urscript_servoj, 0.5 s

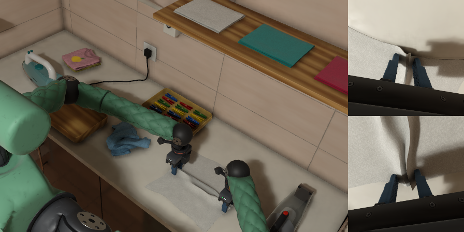R joints 49 58 -61 108 -112 90 -44, 708 -356 14, 0 0 -100, 100 -1 0, 34. L joints 70 19 -88 96 71 -87 -14, 719 -95 14, 0 -1 -100, 100 -1 0, 28. Torso joints 785. Base. Camera -224 -679 1340, 61 41 -68, 62 -78 8
servoj([0.8580, 1.0078, -1.0616, 1.8914, -1.9550, 1.5664, -0.7704]) # right
rq_move(177) # right
servoj([1.2295, 0.3384, -1.5346, 1.6814, 1.2361, -1.5185, -0.2378]) # left
rq_move(189) # left
set_torso([0.785])
set_base([0.000, 0.000, 0.0000])

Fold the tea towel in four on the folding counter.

servoj([0.8579, 1.0054, -1.0656, 1.8902, -1.9625, 1.5689, -0.7683]) # right
rq_move(213) # right
servoj([1.2277, 0.3392, -1.5361, 1.6806, 1.2349, -1.5172, -0.2388]) # left
rq_move(213) # left
set_base([0.000, 0.000, -0.0001])
